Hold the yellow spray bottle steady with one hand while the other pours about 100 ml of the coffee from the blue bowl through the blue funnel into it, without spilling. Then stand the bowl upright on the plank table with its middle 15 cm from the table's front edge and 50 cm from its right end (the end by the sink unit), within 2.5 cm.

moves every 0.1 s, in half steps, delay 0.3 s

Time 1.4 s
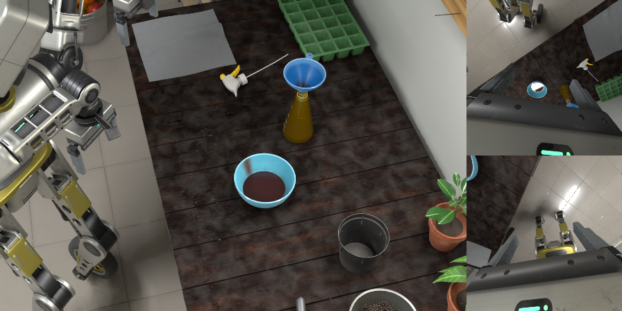C553 R426817489500600500450500413110e377775438 L446791565500600500550500586110e403764616

hold
L502504502498498502500
L504508506494492504500e513512511
L511514509491486507500e522524522
L515520515487480509500e524530528
L517524517483474513500
L520526518481472514500
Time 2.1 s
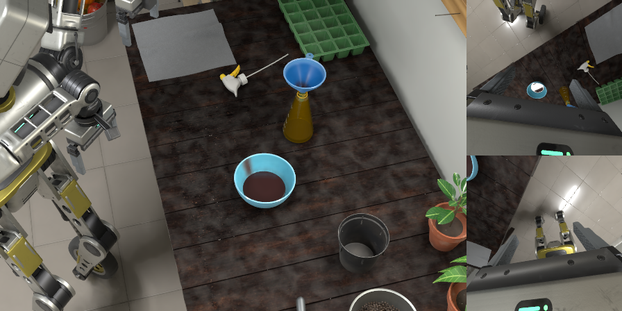C553 R426817489500600500450500413110e377775438 L447792566498600497547503588110e404765617

L522528520481472514500
L522528520481472516500e500526524
L522528518481470516500e498524522
L524526518481470514500e502532526
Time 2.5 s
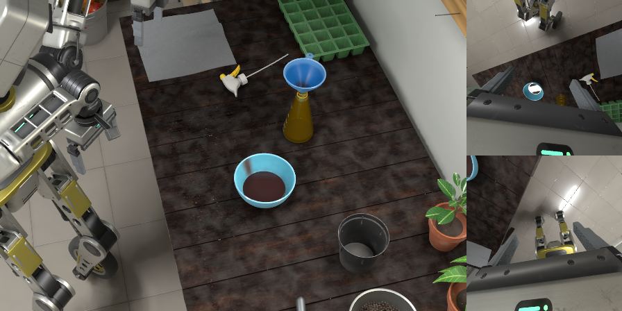C553 R426817489500600500450500413110e377775438 L451798569490598483528519594110e408772623

L524526518481472514500
L526528520481472514500
L526528518481470514500
L528528518481472516500
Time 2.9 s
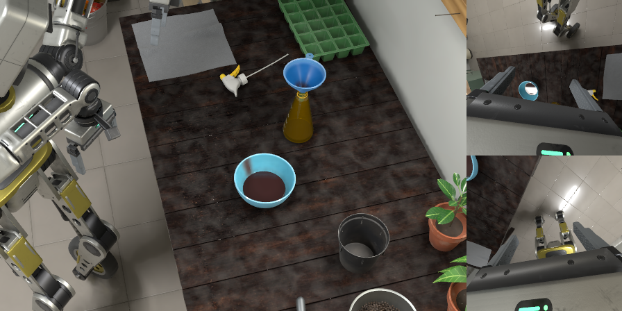C553 R426817489500600500450500413110e377775437 L456804574484593466503535594110e409779629

L529530516481472516500
L529532516483472513500e495530516
L532530517483470513500e491522513
L532530517481470514500
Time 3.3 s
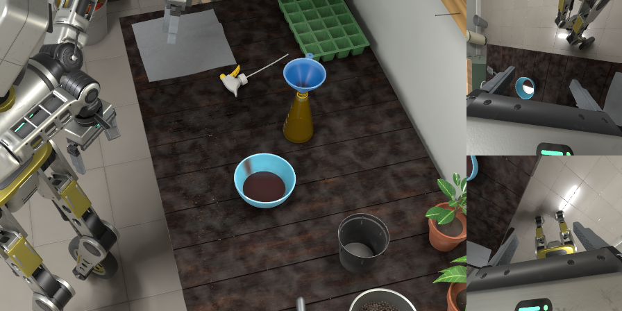C553 R426817489500600500450500413110e377775437 L462810578483584449478547585110e410788635

L532532517481472514500
L534532517481472514500e497528512
L535532515481470514500
L535534515481470516500
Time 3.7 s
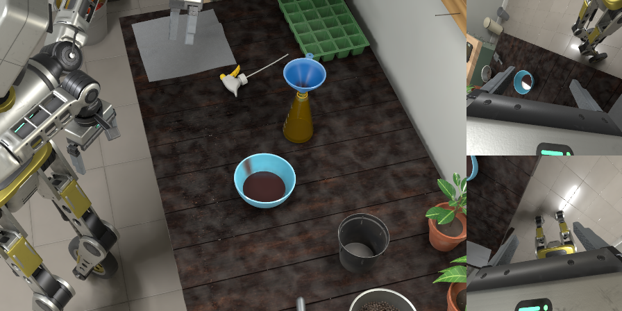C553 R426817489500600500450500413110e377775438 L470818582488573432452555568110e409796639

L538536517481472516500
L539536515481472514497
L541538515483470513500
L541538515483470513500
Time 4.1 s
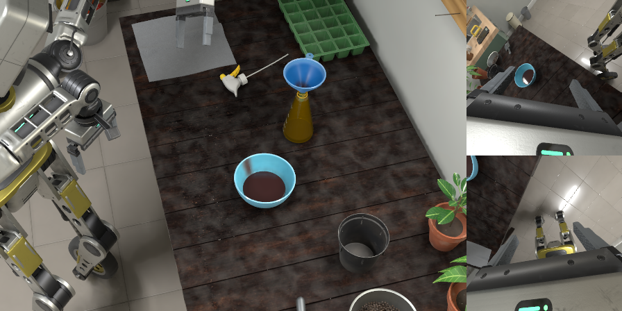C553 R426817489500600500450500413110e377775438 L477824585496562422434557549110e408800640

L543540514481472514500
L545540514481472514497
L545542514481470516500
L545542514481470516500
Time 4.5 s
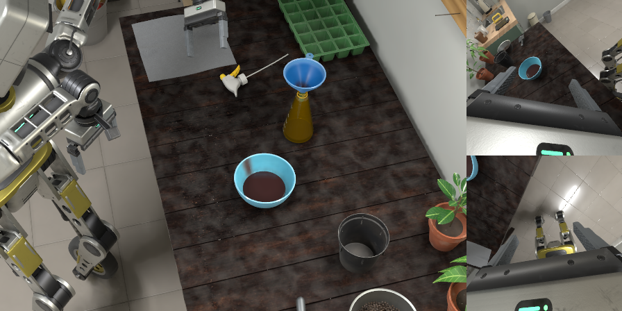C553 R426817489500600500450500413110e377775438 L486833588508551414420554525107e409803641

L549546512481472514500
L553548512481470514500
L553552512481470514500
L553552512483470513500
